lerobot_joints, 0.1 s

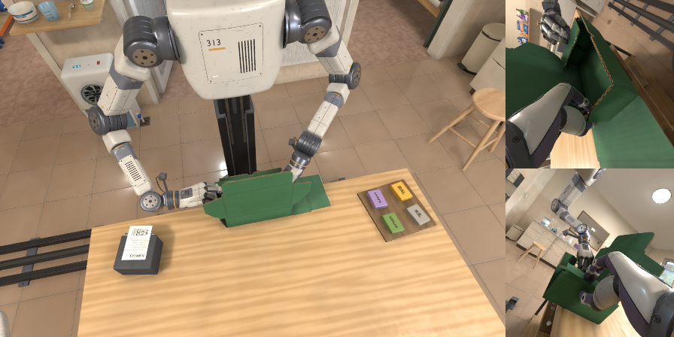R joints -11 40 -26 92 127 -65 -114, 293 -122 878, 1 72 -69, 1 69 72, 26, tips 15 23 124, 23 63 125, 7 65 125, -10 41 62, -22 40 56. L joints -18 36 -33 118 26 -38 -51, 330 120 834, 45 7 -89, -17 98 -1, 0, tips 14 -36 124, 24 -46 124, 6 -49 124, -10 -43 56, -22 -42 51. Torso joints 847. Base. Camera 804 -64 1762, -56 8 -82, 19 98 -4
{"right_j1.pos": -10.6, "right_j2.pos": 40.3, "right_j3.pos": -25.9, "right_j4.pos": 92.5, "right_j5.pos": 126.6, "right_j6.pos": -65.3, "right_j7.pos": -113.6, "right_grip.pos": 27, "right_thumb_x.pos": 15.4, "right_thumb_y.pos": 23.4, "right_thumb_z.pos": 123.5, "right_index_x.pos": 23.1, "right_index_y.pos": 63.5, "right_index_z.pos": 125.1, "right_middle_x.pos": 6.5, "right_middle_y.pos": 65.1, "right_middle_z.pos": 125.3, "right_ring_x.pos": -9.9, "right_ring_y.pos": 40.6, "right_ring_z.pos": 62.0, "right_little_x.pos": -21.6, "right_little_y.pos": 39.8, "right_little_z.pos": 56.0, "left_j1.pos": -17.7, "left_j2.pos": 36.5, "left_j3.pos": -32.9, "left_j4.pos": 118.2, "left_j5.pos": 26.3, "left_j6.pos": -37.8, "left_j7.pos": -51.3, "left_grip.pos": 0, "left_thumb_x.pos": 13.7, "left_thumb_y.pos": -36.0, "left_thumb_z.pos": 124.0, "left_index_x.pos": 24.0, "left_index_y.pos": -46.5, "left_index_z.pos": 124.5, "left_middle_x.pos": 5.8, "left_middle_y.pos": -49.1, "left_middle_z.pos": 123.5, "left_ring_x.pos": -10.1, "left_ring_y.pos": -42.7, "left_ring_z.pos": 55.7, "left_little_x.pos": -21.8, "left_little_y.pos": -41.6, "left_little_z.pos": 51.1, "t1.pos": 846.6, "forward.pos": 0.0, "left.pos": 0.0, "turn_left.pos": 0.0}

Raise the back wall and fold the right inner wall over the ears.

{"right_j1.pos": -10.3, "right_j2.pos": 40.1, "right_j3.pos": -25.8, "right_j4.pos": 91.2, "right_j5.pos": 126.7, "right_j6.pos": -66.1, "right_j7.pos": -114.2, "right_grip.pos": 33, "right_thumb_x.pos": 15.4, "right_thumb_y.pos": 23.4, "right_thumb_z.pos": 124.5, "right_index_x.pos": 24.2, "right_index_y.pos": 71.5, "right_index_z.pos": 125.1, "right_middle_x.pos": 6.5, "right_middle_y.pos": 72.1, "right_middle_z.pos": 125.3, "right_ring_x.pos": -10.0, "right_ring_y.pos": 40.1, "right_ring_z.pos": 66.0, "right_little_x.pos": -20.6, "right_little_y.pos": 38.8, "right_little_z.pos": 59.0, "left_j1.pos": -17.4, "left_j2.pos": 36.4, "left_j3.pos": -33.0, "left_j4.pos": 117.5, "left_j5.pos": 26.8, "left_j6.pos": -37.7, "left_j7.pos": -51.3, "left_grip.pos": 0, "left_thumb_x.pos": 23.1, "left_thumb_y.pos": -71.2, "left_thumb_z.pos": 106.5, "left_index_x.pos": 18.5, "left_index_y.pos": -33.4, "left_index_z.pos": 118.2, "left_middle_x.pos": 3.7, "left_middle_y.pos": -30.8, "left_middle_z.pos": 111.3, "left_ring_x.pos": -10.5, "left_ring_y.pos": -42.2, "left_ring_z.pos": 56.2, "left_little_x.pos": -21.2, "left_little_y.pos": -41.2, "left_little_z.pos": 51.4, "t1.pos": 846.3, "forward.pos": 0.0, "left.pos": 0.0, "turn_left.pos": 0.0}
